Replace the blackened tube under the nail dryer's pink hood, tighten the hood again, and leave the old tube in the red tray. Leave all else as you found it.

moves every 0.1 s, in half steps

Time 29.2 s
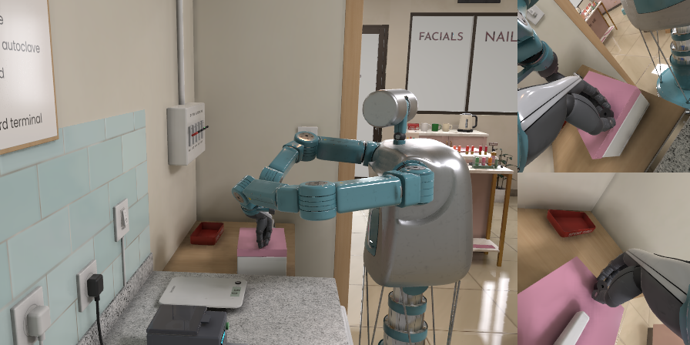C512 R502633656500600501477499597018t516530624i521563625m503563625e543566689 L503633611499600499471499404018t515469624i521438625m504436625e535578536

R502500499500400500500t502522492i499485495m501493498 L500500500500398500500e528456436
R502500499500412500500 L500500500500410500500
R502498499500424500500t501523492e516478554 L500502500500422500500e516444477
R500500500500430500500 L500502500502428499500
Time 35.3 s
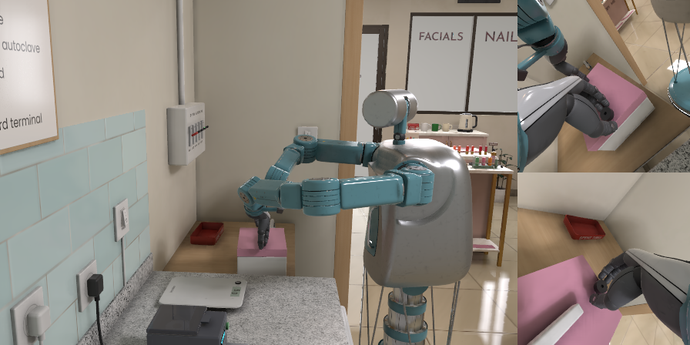C512 R502633656501600500476500597034t516522624i521571625m504571625e543569692 L503633610500600499473499404033t515477624i522429625m504429625e536575533

R499500503501602502500e497484427 L500500500500606500500
R499498503501588502500e498512448 L500500500500590500500
R498498501500566500500e500534471 L500500500500568500500
R501502502499536498500 L500500500498538501500
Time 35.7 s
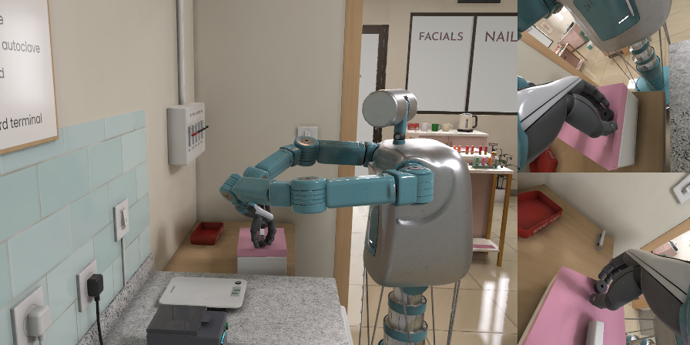C512 R502633656501600500538500593034t516522624i521571625m504571625e543571681 L503633610500600501421501438033t515477624i522429625m504429625e531578550

R501502502500512500500
R500500500 L499500498
hold
R500500500500500500500
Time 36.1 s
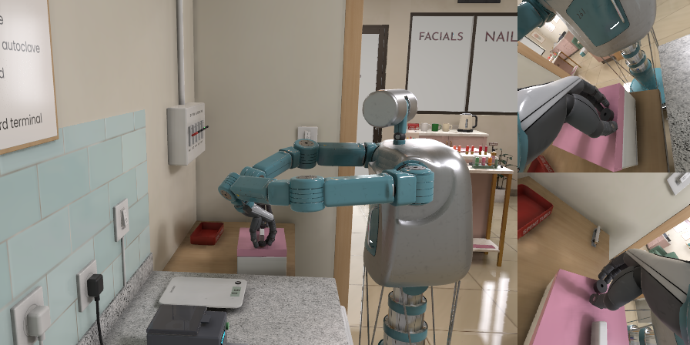C512 R502633657501600500543500590034t516522624i521571625m504571625e543572680 L503633610500600500418500443033t515477624i522429625m504429625e531578552

hold
Rt500503500i500497500m500497500 Lt500496500i500503500m500504500
Rt500509500i500491500m500491500 Lt500491500i500508500m500509500
Rt500503500i500498500m500499500 Lt500497500i499501500m500501500
Rt500510498i500494498m500497499 Lt501490498i499506499m501503499
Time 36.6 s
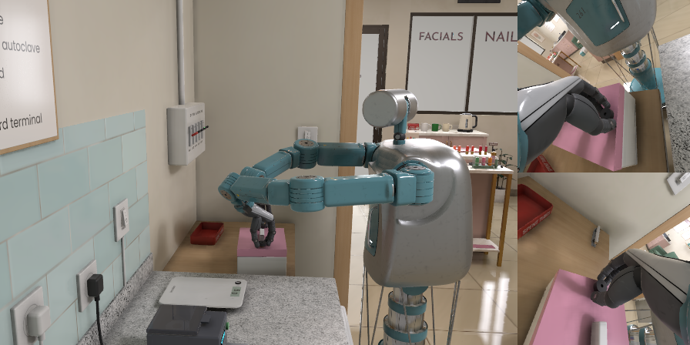C512 R502633657501600500543500590023t516528624i521566626m504566625e543572680 L503633610500600500418500443023t515472624i521434625m504435626e531578552

Rt499503500i500499500m500496500 Lt500501500i500504500m500505500
Rt499500500i500501500m500496500 Lm500505500
Rm500501500 Lt500498500i500501500m500500499
Rt501509498i499495499m500499499 Lt501487497i499505498m500501498
